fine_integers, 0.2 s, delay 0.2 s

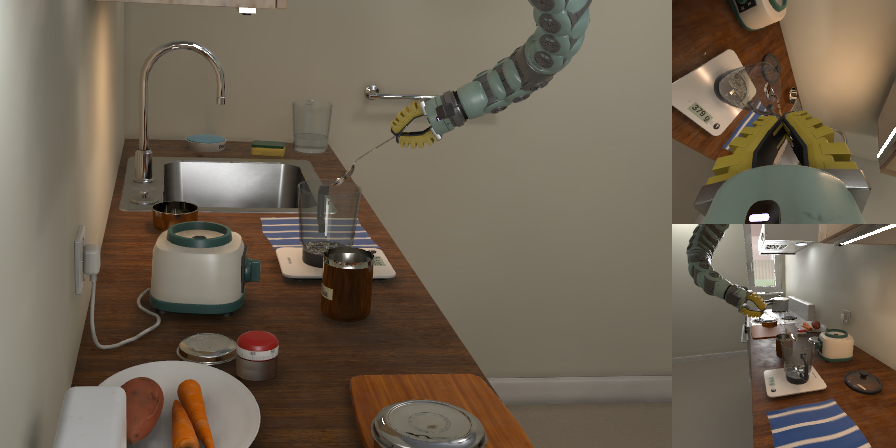R 141 -266 1196, 41 -77 -49, 23 -43 87, 0. Camera 1712 709 1563, -78 -55 -29, -59 81 6
14125,-26555,119627,20352,5035,2969,0

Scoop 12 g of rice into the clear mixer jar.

19888,-19675,120170,19386,5296,3435,0
